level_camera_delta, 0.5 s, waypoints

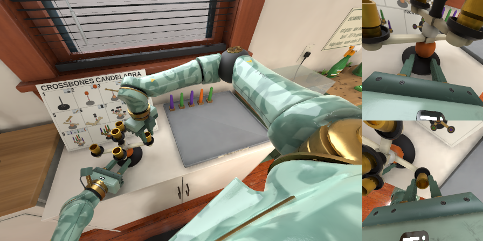R -135 432 311, -1 100 -1, 51 1 86, 29. L -244 525 251, 27 30 91, 96 0 -29, 41. Base. Head -37 48. Camera 552, 0 74 67, 100 0 0

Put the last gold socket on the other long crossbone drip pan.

R500507501499527500494 L500509500497500500499 B500500500 E505501
